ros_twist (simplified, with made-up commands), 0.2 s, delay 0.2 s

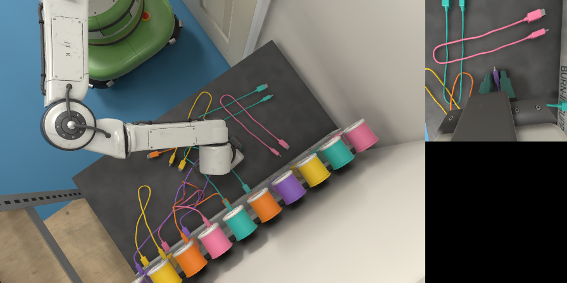R 836 65 22, -4 36 -93, 99 11 0, 21. Base. Camera 877 -49 1124, -8 6 -100, 58 81 0

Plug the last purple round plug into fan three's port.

twist: {linear: {x: 0.000, y: 0.000, z: 0.000}, angular: {x: 0.00, y: 0.00, z: 0.00}}
gripper: {position: 0.000}
cmd_vel: {linear: {x: 0.000, y: 0.000}, angular: {z: 0.00}}
